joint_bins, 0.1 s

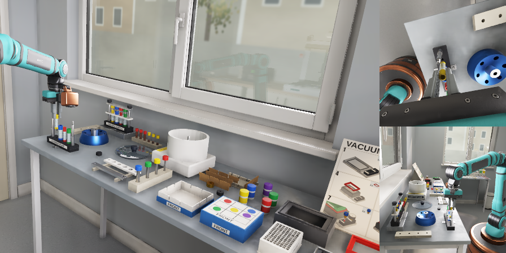R joints -20 5 99 0 76 122, 664 220 137, 0 0 -100, 98 -20 0, 15. Camera -383 -913 533, 89 38 -26, 41 -90 10

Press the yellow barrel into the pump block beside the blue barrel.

128 128 129 128 127 128 0
